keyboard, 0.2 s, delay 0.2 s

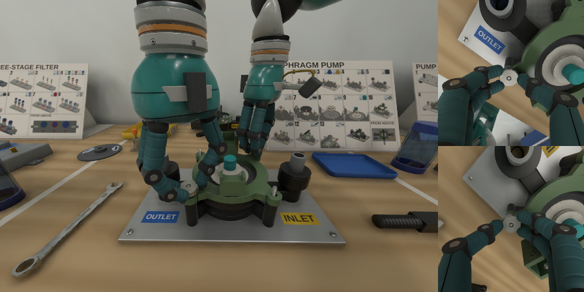R 79 128 276, -1 100 1, -63 0 -77, 17, tips 0 -19 146, 12 15 146, -12 15 146. L -39 129 159, 1 100 -1, 81 0 58, 17, tips 0 17 145, 12 -18 147, -12 -16 146. Base. Head 0 25. Camera 214, 0 42 91, 100 0 0

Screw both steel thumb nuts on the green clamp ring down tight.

R> f1 q23 z7 middle 0 2 0 L> q24 z6
